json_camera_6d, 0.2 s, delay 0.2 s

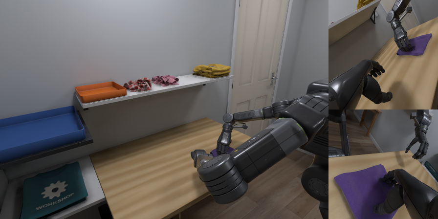R 397 282 1181, 3 94 34, -49 31 -81, 73, tips 14 1 124, 21 89 126, 3 89 125, -13 85 122, -27 86 110. L 196 294 973, 6 76 65, -5 65 -75, 60, tips 15 -9 124, 21 -84 125, 4 -85 125, -12 -84 122, -28 -87 109. Base. Camera 1493, -5 -94 -35
{"right": {"position": [0.397, 0.282, 1.181], "rotation": [0.871, 0.143, -0.470, -0.491, 0.312, -0.814], "gripper": 0.073, "thumb": [0.014, 0.001, 0.124], "index": [0.021, 0.089, 0.126], "middle": [0.003, 0.089, 0.125], "ring": [-0.013, 0.085, 0.122], "little": [-0.027, 0.086, 0.110]}, "left": {"position": [0.196, 0.294, 0.973], "rotation": [0.997, -0.014, -0.080, -0.052, 0.654, -0.754], "gripper": 0.060, "thumb": [0.015, -0.009, 0.124], "index": [0.021, -0.084, 0.125], "middle": [0.004, -0.085, 0.125], "ring": [-0.012, -0.084, 0.122], "little": [-0.028, -0.087, 0.109]}, "base": [0.000, 0.000, 0.000]}

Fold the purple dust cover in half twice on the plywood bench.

{"right": {"position": [0.396, 0.285, 1.184], "rotation": [0.871, 0.136, -0.472, -0.489, 0.309, -0.815], "gripper": 0.072, "thumb": [0.015, 0.003, 0.125], "index": [0.021, 0.090, 0.126], "middle": [0.004, 0.089, 0.125], "ring": [-0.013, 0.085, 0.122], "little": [-0.028, 0.086, 0.109]}, "left": {"position": [0.194, 0.295, 0.977], "rotation": [0.997, -0.015, -0.081, -0.052, 0.652, -0.756], "gripper": 0.060, "thumb": [0.015, -0.009, 0.124], "index": [0.021, -0.085, 0.125], "middle": [0.004, -0.085, 0.125], "ring": [-0.012, -0.085, 0.122], "little": [-0.028, -0.087, 0.109]}, "base": [-0.014, 0.000, 0.000]}
